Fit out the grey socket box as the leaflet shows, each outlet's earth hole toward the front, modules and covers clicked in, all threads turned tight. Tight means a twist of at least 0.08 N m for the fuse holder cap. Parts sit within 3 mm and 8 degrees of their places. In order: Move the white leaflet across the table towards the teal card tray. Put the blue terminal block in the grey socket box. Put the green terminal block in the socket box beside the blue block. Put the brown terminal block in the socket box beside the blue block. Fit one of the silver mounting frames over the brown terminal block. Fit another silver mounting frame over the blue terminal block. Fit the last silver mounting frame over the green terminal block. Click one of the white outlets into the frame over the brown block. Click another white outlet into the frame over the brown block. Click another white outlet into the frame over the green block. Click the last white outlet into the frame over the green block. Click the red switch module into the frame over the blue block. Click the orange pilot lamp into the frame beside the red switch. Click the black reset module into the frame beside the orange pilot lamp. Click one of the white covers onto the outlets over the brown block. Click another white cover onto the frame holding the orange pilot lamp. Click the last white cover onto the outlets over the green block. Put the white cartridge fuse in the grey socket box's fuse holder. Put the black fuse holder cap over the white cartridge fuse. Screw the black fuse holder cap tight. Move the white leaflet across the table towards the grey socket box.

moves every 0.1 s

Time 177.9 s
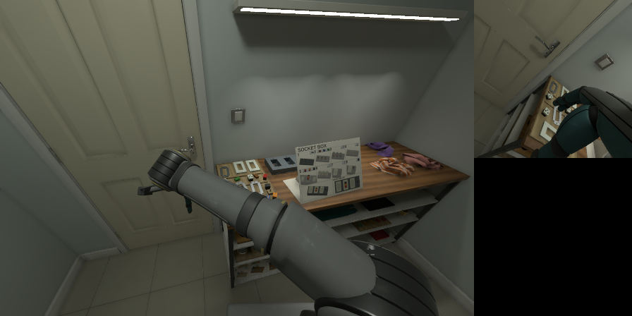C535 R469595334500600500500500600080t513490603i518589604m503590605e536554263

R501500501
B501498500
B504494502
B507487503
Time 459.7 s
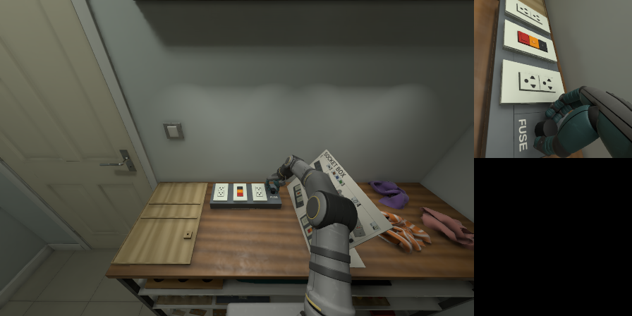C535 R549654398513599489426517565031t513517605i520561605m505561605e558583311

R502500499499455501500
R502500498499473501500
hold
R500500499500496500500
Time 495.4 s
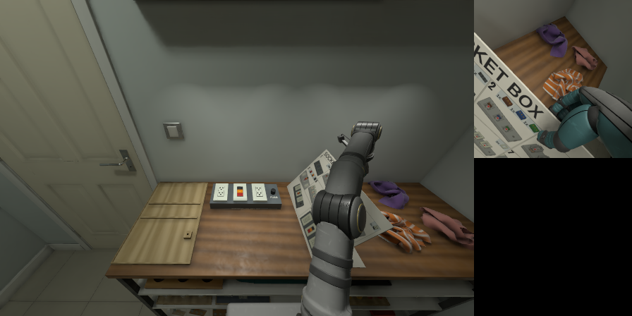C535 R611609368463593500593537498010t513527604i520552605m505548606e557576305

Rt500504500i500496500m500495500
Rt500504500i500496500m500495500
Rt500504500i500496500m500499499
Rt500504500i500496500m500500499
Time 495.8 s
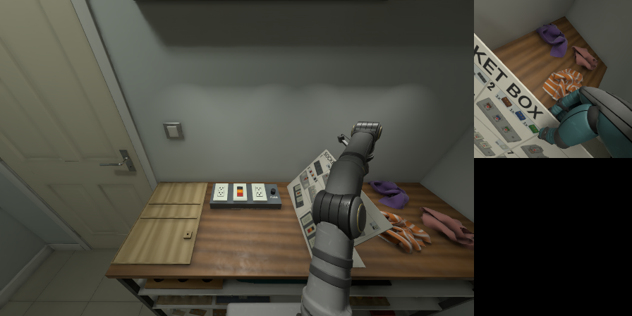C535 R611609368463593500593537498002t513531605i520547605m505545606e557576305

Rt500505500i500495500
Rt500505500i500495500
R500499500t500506498i499498499m500496498
Rt502518492i498492496m499490495
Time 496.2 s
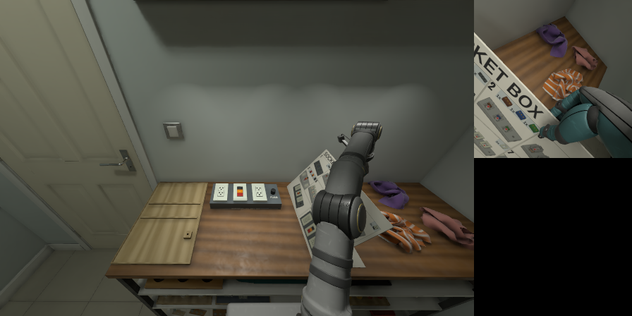C535 R611609368463593500593537498000t513533605i520545606m505545605e557576305

Rt504528484i496486492m499485491
Rt504529483i496485492m499484491
Rt504529483i496484492m499483490
hold
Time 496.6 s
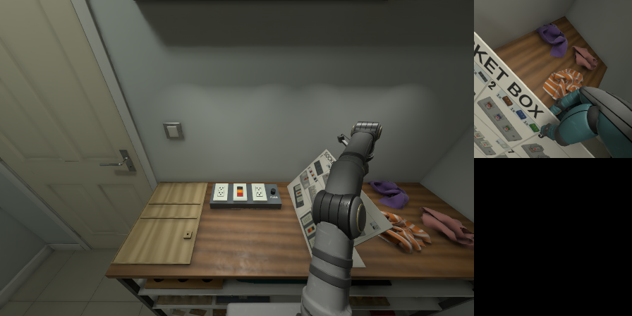C535 R611609368463593500593537498000t513535604i522544605m504544605e557576305

Rm499484491
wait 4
R499499500
R497498500500500499500
R494496500500500498500
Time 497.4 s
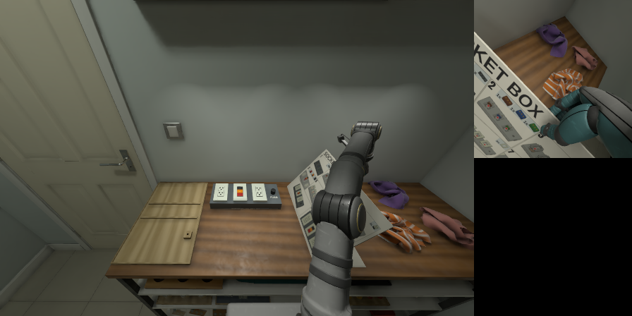C535 R611609368463593500593537498000t514535604i522544605m506544605e557575305

R491494500500500496500
R486492500500500494500
R483490500500500493500
R479489500500500491500
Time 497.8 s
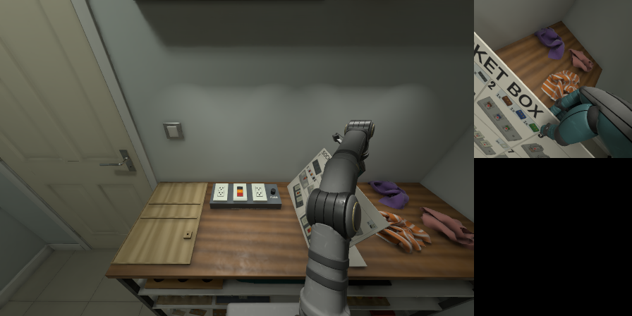C535 R607607368469595500595531498000t514535604i522544605m506544605e552572303

R477488501500500491500
R476487501500500490500
R476487501500500490500
R478487500500500490500
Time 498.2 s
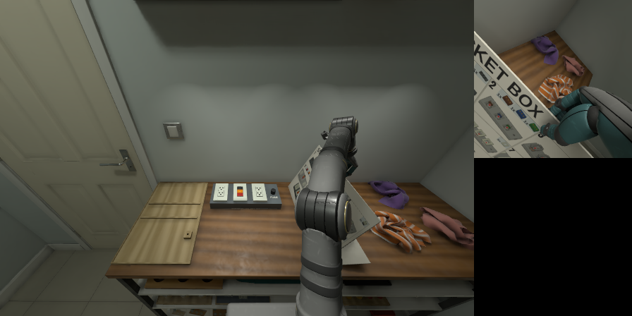C535 R600603368480598500598520498000t514535604i522544605m506544605e543568299

R479488500500500492500
R483488500500500493500
R486490500500500495500
R491493500500500496500
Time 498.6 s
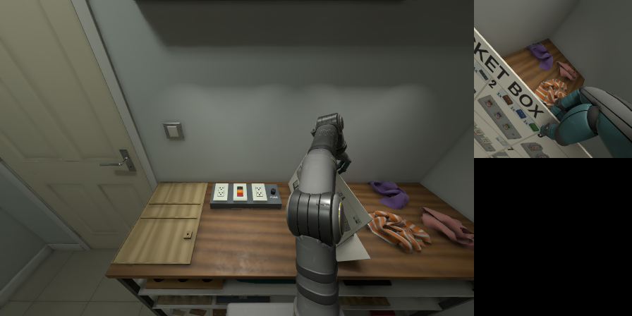C535 R593600368489599501599511498000t514535604i522544605m506544605e538566296

R494495500
hold
hold
hold
